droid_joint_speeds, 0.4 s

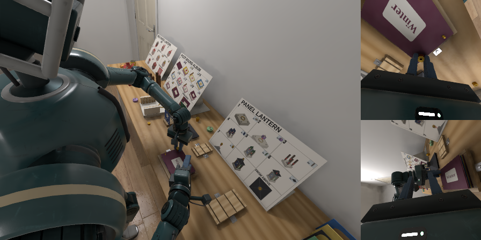R joints -9 30 -33 126 50 -24 -131, 360 -7 170, 56 81 -19, 3 -25 -97, 36. L joints 59 43 -88 107 -117 80 -75, 388 163 51, -1 1 -100, -62 78 1, 16. Torso joints 473. Base. Camera 164 -336 714, 31 69 -66, 93 -35 7

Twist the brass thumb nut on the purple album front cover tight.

[0.00, 0.00, 0.00, 0.00, 0.00, 0.00, 0.00, 0.67, 0.20, -0.01, -0.25, 0.01, 0.08, -0.13, -2.01, 0.92, 0.000, 0.000, 0.000, 0.000]
